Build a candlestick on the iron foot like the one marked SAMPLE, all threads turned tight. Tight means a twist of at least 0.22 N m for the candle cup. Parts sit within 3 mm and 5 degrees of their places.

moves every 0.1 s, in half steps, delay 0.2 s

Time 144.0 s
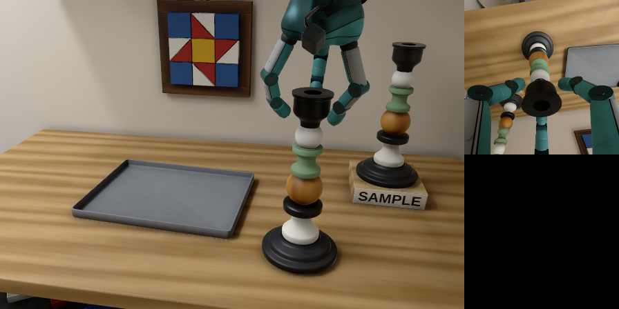C524 R530540385498598521426485566057t500463653i532518652m468518652e486491327

R500500500501494498500
hold
hold
Rt500502500i499499500m501499500
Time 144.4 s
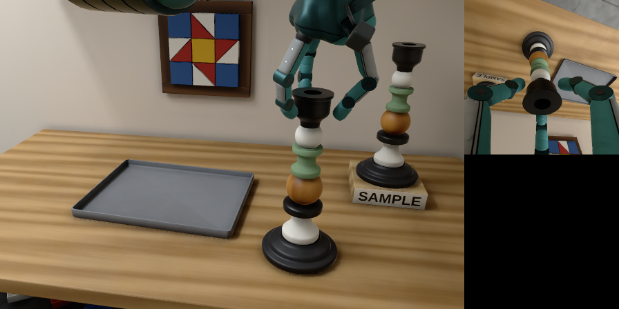C524 R531539385492598520410485540057t500463653i532518652m468518652e487495325

Rt500507500i494497500m506496500
Rt500512500i490494500m510494500
Rt500508500i493496500m507496500
Rt500506497i493496497m508496496
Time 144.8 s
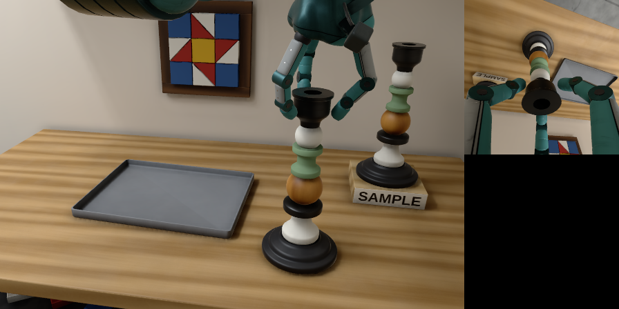C524 R530539385493598520409485540054t500465653i531518652m469518652e486496325

Rt500518492i479488489m523487488
Rt500529485i466481478m535480477
Rt500531484i465480477m536479476
R498498499500500500500
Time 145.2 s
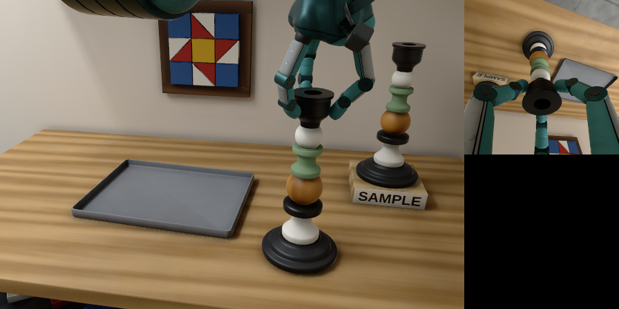C524 R530539385493598520410485540045t500469652i526515652m473516652e486496325

R498500499500510500500t500529485m535480477
R498506499500524500500
R498508499500532500500
R498506499502534501500
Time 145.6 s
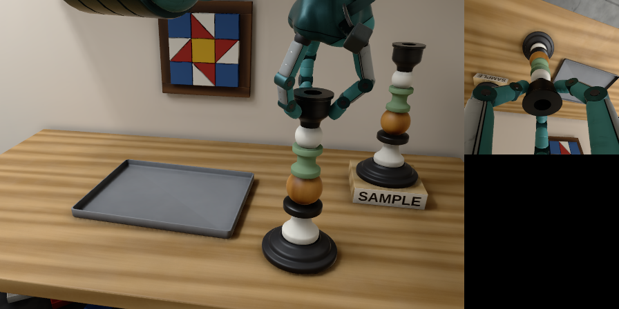C524 R531540385493598520411486543043t500470651i526515651m474515651e486495325

R497506500502534501500
R497506500500534500500
R497506500500526500500
hold
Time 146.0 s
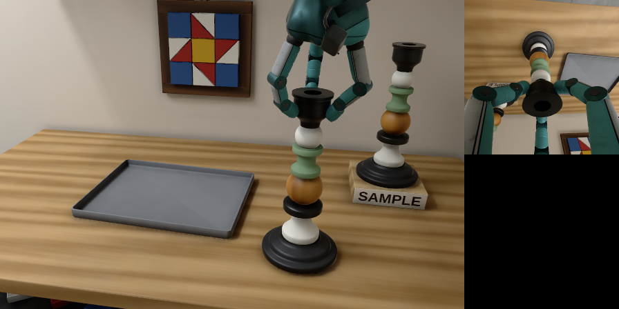C524 R530540385498598521422485561042t500471651i525515650m474515651e486493327

Rt500527487i467481480
hold
R500500500500500500500
hold
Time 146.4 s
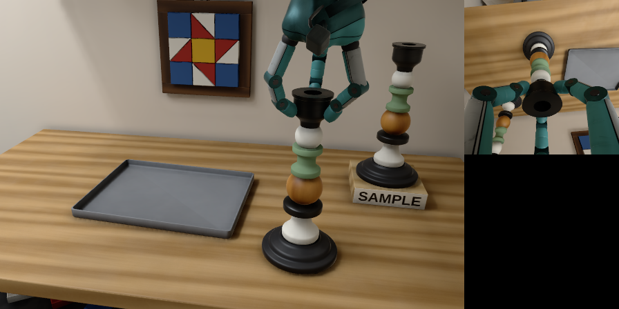C524 R530540384501598521429486569042t500471651i525514650m474515651e486491327

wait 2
Rt500526487i468482481m534480478
Rt500513495i483491493m518489492
Rt500499500i499500500m501500500
Ri501500500m499500500
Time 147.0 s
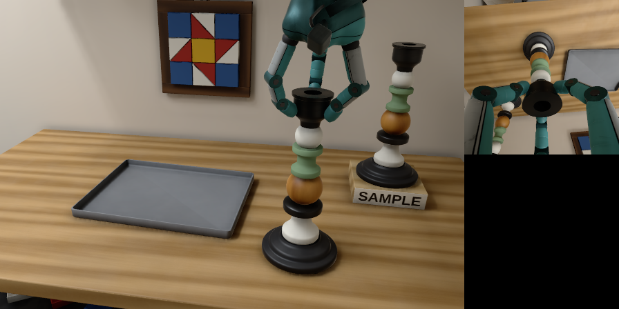C524 R530540384501598521428486568042t500471651i525514650m474515651e486491327

Rt500499500i501501500m499501500
Rt500499500i501501500m499501500
Rt500497500i502501500m498501500
Rt500489501i509505501m492505500
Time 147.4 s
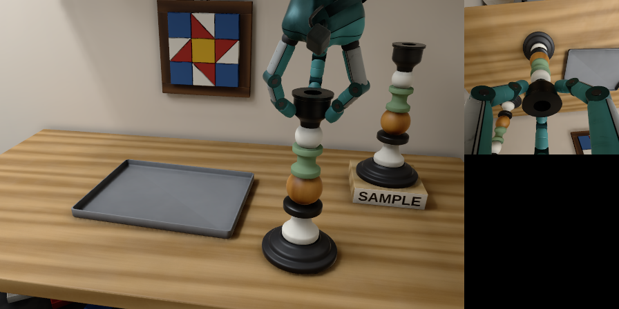C524 R530540384501598521429486569047t500469651i527516651m471517652e486491327

Ri510506501
Rt500492501i508504501
Rm497502500
hold
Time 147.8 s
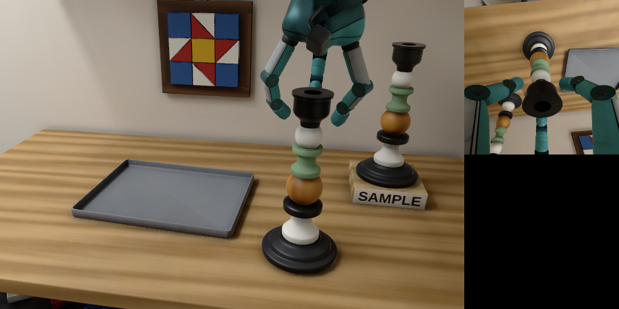C524 R530540384501598521429486569065t500459652i535520652m465520652e486491327

hold
R499494502
R499486502501496498500
R499464502503490497500
R500444500504484493500
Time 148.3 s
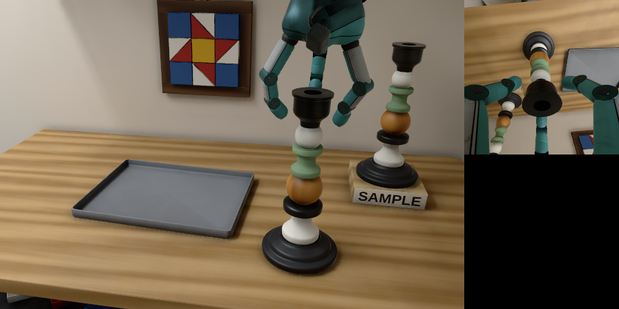C524 R530539385501598521429486569069t500457652i537521652m463521652e486491327

R497434497502478491500
R492438491499474492500
R487450479496464492500
R478466464495450491500
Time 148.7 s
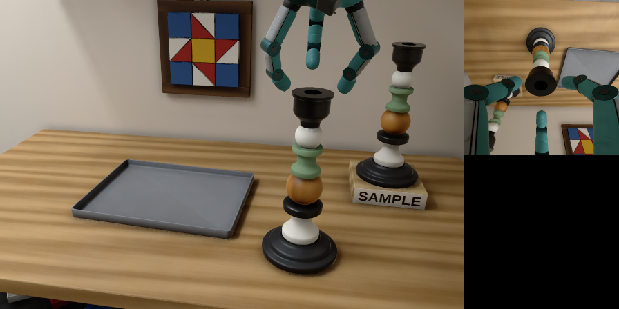C524 R530528384503597523420488558069t500457652i537521652m463521652e485493327

R470480455493438489500
R465486448493428486500
R465490448494426485500
R468494450497430485500
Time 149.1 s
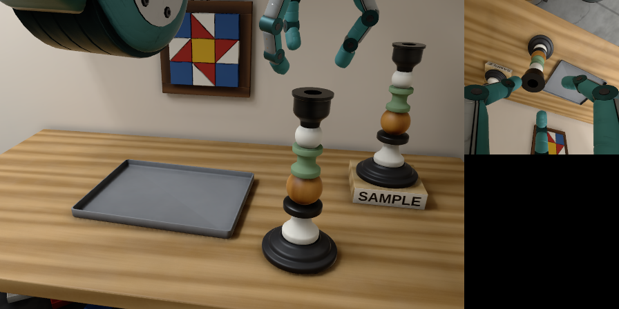C524 R525521377502598520403497525069t500457652i537521652m463521652e482501323

R475496458500442487500
R481498469500456490500
R486500476499468494500
R488500483500476497500
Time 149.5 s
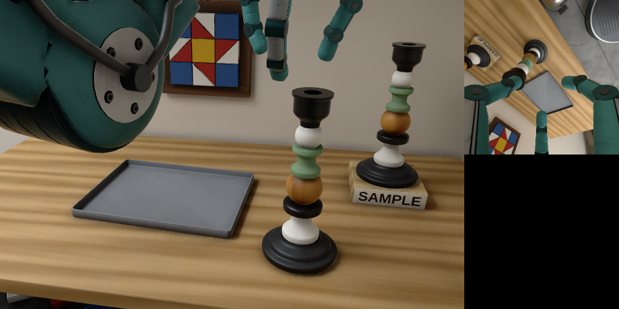C524 R519520367503598520403508479069t500457652i537521652m463521652e479514315

R492500488500484497500
hold
R498500499500498500500
hold
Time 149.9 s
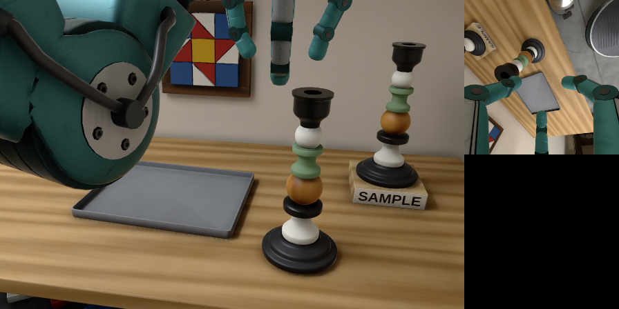C524 R517520364503598520407510464069t500457652i537521652m463521652e478517311

hold
hold
hold
hold
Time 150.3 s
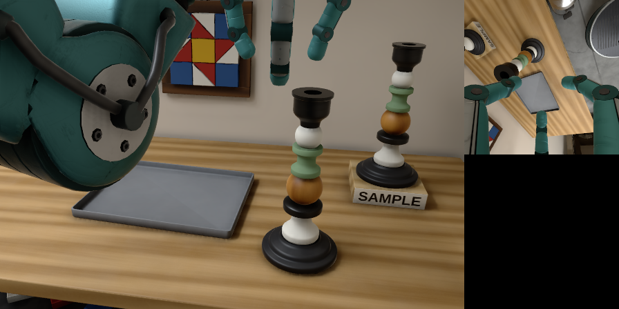C524 R517520364503598521408510463069t500457652i537521652m463521652e478518310

hold
hold
hold
hold
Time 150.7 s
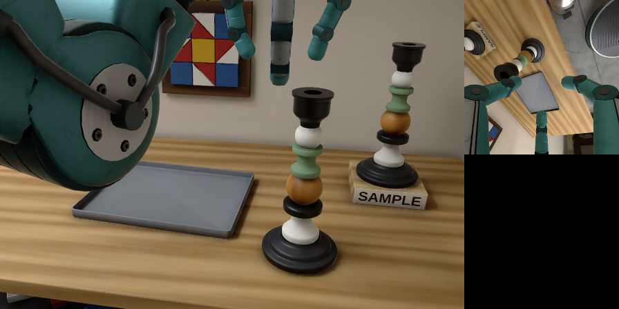C524 R517520364503598521408510463069t500457652i537521652m463521652e478518311

done
